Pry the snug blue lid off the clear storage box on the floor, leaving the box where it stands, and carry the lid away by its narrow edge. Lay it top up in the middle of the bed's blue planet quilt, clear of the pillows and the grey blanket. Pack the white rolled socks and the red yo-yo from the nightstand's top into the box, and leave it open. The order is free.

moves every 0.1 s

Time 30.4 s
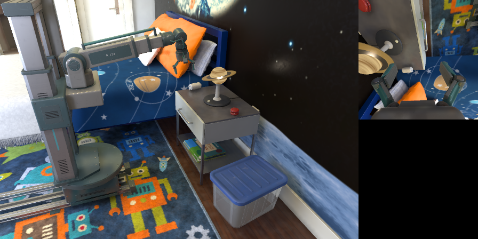C529 R504626622514597521403518482096e473575605

hold
R501504496
R504510490501499498500
R508521479503499497500
R512533467505498495500
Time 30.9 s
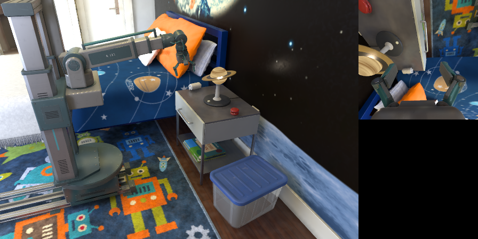C529 R506629620515596522404519481096e473578602

R515543457505497494500
R518549450505497492500
R519552447505497491500
R520554445504497491500
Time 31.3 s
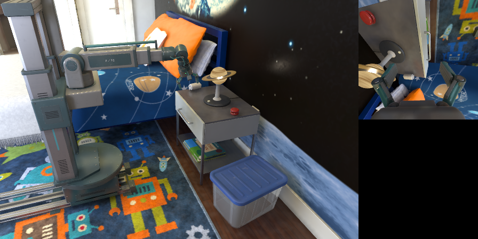C529 R511645604522593529406528479096e474593586

R520554445503497492500
R520554446502497492500
R519554446502497492500
R519554445501498492500
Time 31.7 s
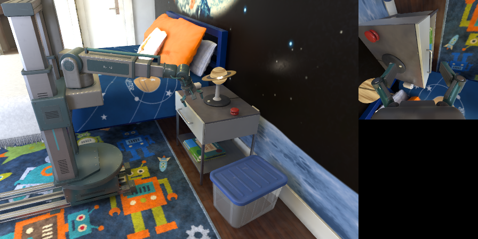C529 R518663585529589534410538477096e476610568

R519553445500498493500
R520553445499498493500
R520554445499498494500
R520554445499498494500
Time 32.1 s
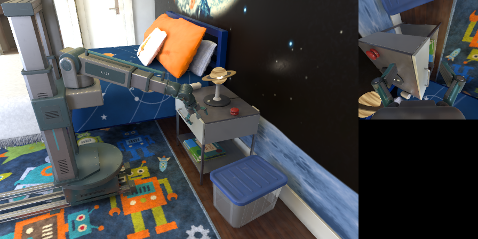C529 R524682567536586535415546475096e480626552

R519554445498498494500
R519554445497498494500
R519554445497498494500
R520554445497498495500
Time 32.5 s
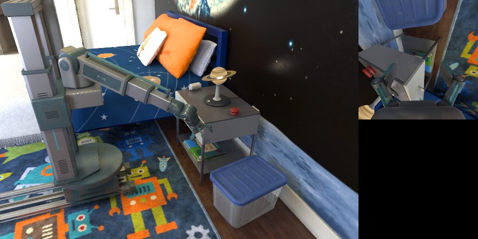C529 R530700548541584534419551472096e485644536

R519554445496498495500
R519554445496498495500
R519554445496498495500
R519554445496498495500
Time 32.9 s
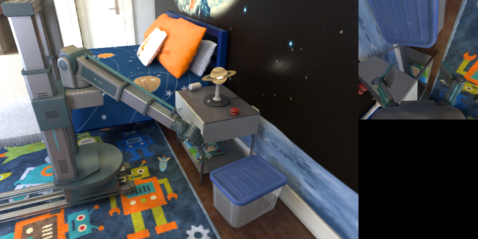C529 R537719529545583532423555468096e490661520

R520554445496498496500
R519555446495498496500
R520553451495498497500
R520551460496499497500
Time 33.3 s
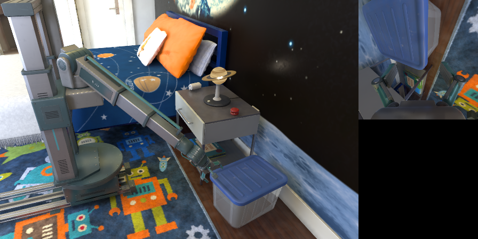C529 R543737510549582529427557463096e496679504

R521546475497499498500
R520542489
R517533499
R513523504
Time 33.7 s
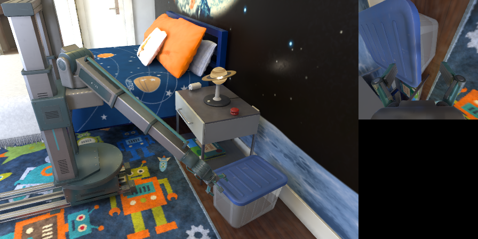C529 R550752504550582528428557460096e503693499

R508514504
hold
hold
hold
R501500501500500500482
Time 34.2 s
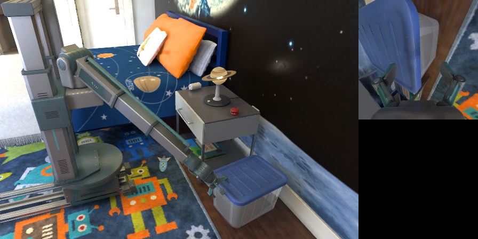C529 R552756505550582528428557461096e505696500

R503502504
R506504507500500500464
R508506510
R508507510
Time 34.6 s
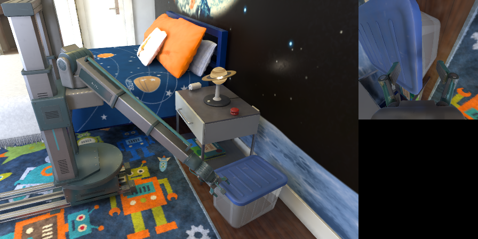C529 R554757507550582528428557461077e506697501

R505505507
hold
hold
R500500500500500499460
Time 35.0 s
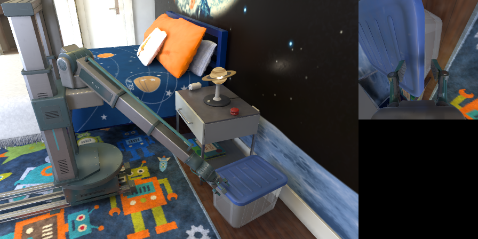C529 R555758509550582528428557461060e508698503

R500500500500500500460
R500500500500500500460
R500500500500500500460
R500500500500500500460
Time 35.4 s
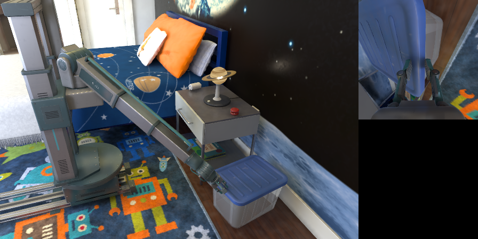C529 R555758509550582528428557461030e508698503

R499501500500500500468
R500502500
hold
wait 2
R500499500
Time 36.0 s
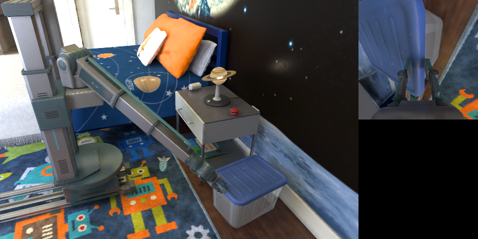C529 R555758509550582528428557461029e507698503

R500496500
R500492500500500501500
R500488500500500501500
R500486500499500501500
